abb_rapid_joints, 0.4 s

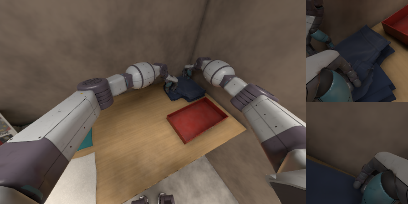R joints 77 36 -58 45 69 -43 -7, 957 -425 64, 4 2 -100, 99 15 4, 36, tips 22 30 153, 30 87 154, 5 86 154. L joints 87 2 -88 52 88 -46 -24, 800 -238 61, -2 3 -100, -36 93 3, 36, tips 21 -30 153, 30 -86 155, 6 -86 154. Torso joints 525. Base. Camera 157 -9 696, 64 -7 -77, -12 -99 0
T_ROB_R: MoveAbsJ [76.7,35.8,-58.1,44.7,69.2,-43.5,-7.2], vmax, fine, tool0;
T_ROB_R: g_MoveTo 36.1;
T_ROB_R: Set_thumb [21.8,30.2,152.6];
T_ROB_R: Set_index [29.8,87.1,154.3];
T_ROB_R: Set_middle [5.5,86.1,154.4];
T_ROB_L: MoveAbsJ [86.8,1.7,-88.3,52.3,88.0,-46.3,-23.7], vmax, fine, tool0;
T_ROB_L: g_MoveTo 35.9;
T_ROB_L: Set_thumb [21.2,-29.6,153.1];
T_ROB_L: Set_index [29.9,-86.0,154.6];
T_ROB_L: Set_middle [5.9,-85.7,154.4];
Set_torso [525.4];
Set_base [0.0,0.0,0.0];

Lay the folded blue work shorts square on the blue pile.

T_ROB_R: MoveAbsJ [76.8,35.7,-58.1,44.6,69.3,-43.5,-7.3], vmax, fine, tool0;
T_ROB_R: Set_thumb [21.6,30.1,152.6];
T_ROB_R: Set_index [29.9,86.6,153.9];
T_ROB_R: Set_middle [5.4,86.6,154.5];
T_ROB_L: MoveAbsJ [86.6,1.6,-88.3,52.2,88.0,-46.2,-23.8], vmax, fine, tool0;
T_ROB_L: g_MoveTo 36.9;
T_ROB_L: Set_thumb [21.4,-30.0,153.1];
T_ROB_L: Set_index [30.0,-85.9,154.7];
T_ROB_L: Set_middle [5.9,-87.7,155.4];
Set_base [-0.1,-0.1,0.0];
